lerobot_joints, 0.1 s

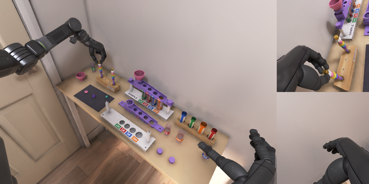R joints 0 32 3 131 -147 40 -105, 471 -214 336, 58 76 -29, 81 -53 24, 96, tips 15 -12 123, 21 106 124, 4 106 125, -13 107 122, -28 104 102. L joints 45 51 -14 50 76 -78 -59, 522 535 162, -1 0 -100, -82 57 1, 8, tips 16 -35 124, 25 -60 126, 6 -57 125, -10 -42 56, -22 -41 52. Torso joints 389. Base. Camera 189 -222 659, 47 56 -68, 77 -64 2
{"right_j1.pos": -0.1, "right_j2.pos": 31.8, "right_j3.pos": 3.5, "right_j4.pos": 130.6, "right_j5.pos": -147.5, "right_j6.pos": 40.2, "right_j7.pos": -105.3, "right_grip.pos": 100, "right_thumb_x.pos": 14.9, "right_thumb_y.pos": -12.0, "right_thumb_z.pos": 123.1, "right_index_x.pos": 21.1, "right_index_y.pos": 105.7, "right_index_z.pos": 124.2, "right_middle_x.pos": 3.9, "right_middle_y.pos": 106.3, "right_middle_z.pos": 125.3, "right_ring_x.pos": -12.5, "right_ring_y.pos": 106.7, "right_ring_z.pos": 121.6, "right_little_x.pos": -28.1, "right_little_y.pos": 104.4, "right_little_z.pos": 102.2, "left_j1.pos": 44.7, "left_j2.pos": 50.7, "left_j3.pos": -13.6, "left_j4.pos": 49.5, "left_j5.pos": 75.8, "left_j6.pos": -77.6, "left_j7.pos": -59.0, "left_grip.pos": 8, "left_thumb_x.pos": 16.3, "left_thumb_y.pos": -35.5, "left_thumb_z.pos": 124.1, "left_index_x.pos": 24.6, "left_index_y.pos": -59.8, "left_index_z.pos": 125.7, "left_middle_x.pos": 5.6, "left_middle_y.pos": -57.4, "left_middle_z.pos": 124.7, "left_ring_x.pos": -9.8, "left_ring_y.pos": -41.8, "left_ring_z.pos": 56.3, "left_little_x.pos": -22.2, "left_little_y.pos": -41.0, "left_little_z.pos": 51.7, "t1.pos": 389.1, "forward.pos": 0.0, "left.pos": 0.0, "turn_left.pos": 0.0}

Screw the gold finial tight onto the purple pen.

{"right_j1.pos": 0.1, "right_j2.pos": 31.9, "right_j3.pos": 3.5, "right_j4.pos": 130.7, "right_j5.pos": -147.4, "right_j6.pos": 40.5, "right_j7.pos": -105.2, "right_grip.pos": 100, "right_thumb_x.pos": 14.9, "right_thumb_y.pos": -12.0, "right_thumb_z.pos": 123.1, "right_index_x.pos": 21.1, "right_index_y.pos": 105.6, "right_index_z.pos": 124.3, "right_middle_x.pos": 3.9, "right_middle_y.pos": 106.3, "right_middle_z.pos": 125.3, "right_ring_x.pos": -12.6, "right_ring_y.pos": 106.7, "right_ring_z.pos": 121.6, "right_little_x.pos": -28.2, "right_little_y.pos": 104.3, "right_little_z.pos": 102.2, "left_j1.pos": 33.1, "left_j2.pos": 53.3, "left_j3.pos": -9.5, "left_j4.pos": 66.7, "left_j5.pos": 65.8, "left_j6.pos": -67.9, "left_j7.pos": -26.4, "left_grip.pos": 18, "left_thumb_x.pos": 15.3, "left_thumb_y.pos": -30.5, "left_thumb_z.pos": 124.1, "left_index_x.pos": 23.6, "left_index_y.pos": -64.8, "left_index_z.pos": 125.7, "left_middle_x.pos": 5.6, "left_middle_y.pos": -63.4, "left_middle_z.pos": 124.7, "left_ring_x.pos": -9.8, "left_ring_y.pos": -40.8, "left_ring_z.pos": 58.3, "left_little_x.pos": -21.2, "left_little_y.pos": -39.0, "left_little_z.pos": 53.7, "t1.pos": 387.6, "forward.pos": 0.0, "left.pos": 0.0, "turn_left.pos": 0.0}
